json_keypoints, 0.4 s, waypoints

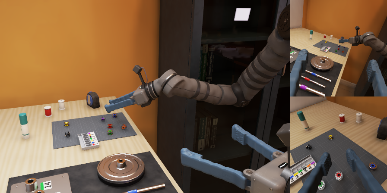R 623 -437 90, 84 -33 -43, -36 -93 2, 33. L 434 96 219, 42 -90 -7, -90 -43 7, 124. Camera 631 529 493, -13 -93 -36, -99 14 0
{"right": {"points": [522.8, -396.5, 142.5, 632.7, -412.1, 89.8, 613.7, -461.1, 91.0]}, "left": {"points": [383.0, 204.1, 227.5, 368.9, 64.9, 224.1, 498.6, 126.5, 213.8]}}

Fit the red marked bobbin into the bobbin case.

{"right": {"points": [524.8, -391.0, 73.5, 635.2, -403.4, 21.0, 617.2, -452.7, 21.2]}, "left": {"points": [383.1, 204.2, 227.4, 368.9, 65.0, 224.1, 498.7, 126.5, 213.8]}}
